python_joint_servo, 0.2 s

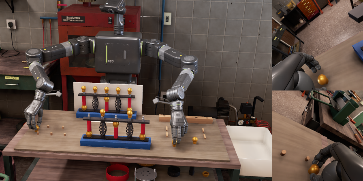R joints 80 54 -95 86 46 -56 69, 590 -362 921, 5 -2 -100, 94 -34 5, 19, tips 15 27 124, 24 61 125, 6 61 125, -10 40 59, -21 40 53. L joints 85 43 -99 64 64 -44 45, 661 355 931, 4 1 -100, -98 -18 -4, 44, tips 15 -17 124, 23 -76 125, 6 -76 125, -10 -40 67, -21 -39 60. Torso joints 343. Base. Camera 2193 250 1755, -93 -6 -35, -7 100 3
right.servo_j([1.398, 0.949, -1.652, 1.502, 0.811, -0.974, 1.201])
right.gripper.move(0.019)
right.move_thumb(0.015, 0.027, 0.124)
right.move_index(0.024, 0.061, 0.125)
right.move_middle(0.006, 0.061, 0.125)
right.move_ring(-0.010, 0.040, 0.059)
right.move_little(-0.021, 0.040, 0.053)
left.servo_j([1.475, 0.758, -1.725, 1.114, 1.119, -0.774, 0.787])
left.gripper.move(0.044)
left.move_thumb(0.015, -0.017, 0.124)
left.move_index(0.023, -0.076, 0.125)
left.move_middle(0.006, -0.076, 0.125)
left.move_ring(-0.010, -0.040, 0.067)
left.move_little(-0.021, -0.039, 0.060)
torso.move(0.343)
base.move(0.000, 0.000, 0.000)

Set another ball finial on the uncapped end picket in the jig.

right.gripper.move(0.004)
right.move_thumb(0.016, 0.039, 0.121)
right.move_index(0.023, 0.055, 0.124)
right.move_middle(0.006, 0.055, 0.123)
right.move_ring(-0.010, 0.041, 0.057)
right.move_little(-0.021, 0.041, 0.052)
left.servo_j([1.456, 0.750, -1.725, 1.097, 1.110, -0.757, 0.789])
left.gripper.move(0.036)
left.move_thumb(0.015, -0.021, 0.124)
left.move_index(0.023, -0.071, 0.125)
left.move_middle(0.006, -0.071, 0.125)
left.move_little(-0.020, -0.039, 0.060)
